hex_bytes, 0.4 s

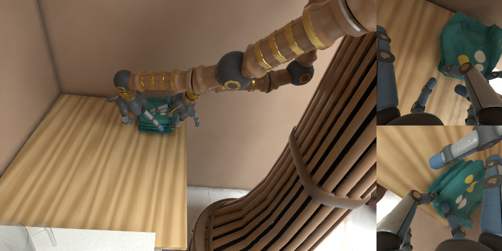R 7 743 933, -34 90 26, -11 -31 94, 13, tips 0 -17 179, 137 0 166, 0 16 177, -137 0 164. L -166 718 915, 4 90 44, 44 -41 79, 30, tips 0 25 179, 144 0 160, 0 -24 179, -144 0 159. Camera 827, 7 63 77, 99 -12 0

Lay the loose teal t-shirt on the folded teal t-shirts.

8027FF7FB800800800D578007CC8038118007FA80188180F7CD8007DB82D7596FE8CD7A1818D4C8008107FE8008008008007E7800800800800
